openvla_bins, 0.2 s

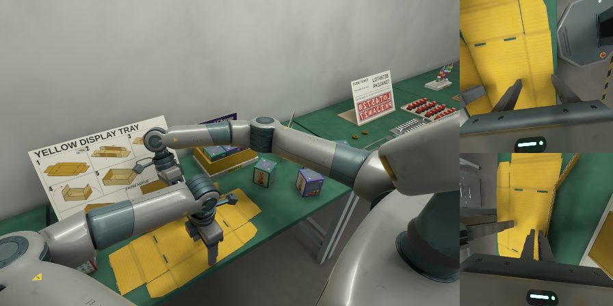R -162 198 819, 25 93 27, -51 -11 85, 10. L -77 289 734, -4 76 65, 57 55 -61, 80. Base. Camera 1503, 0 -79 -61

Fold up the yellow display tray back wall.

125 125 131 128 128 128 20 128 128 128 128 128 128 159 128 128 128
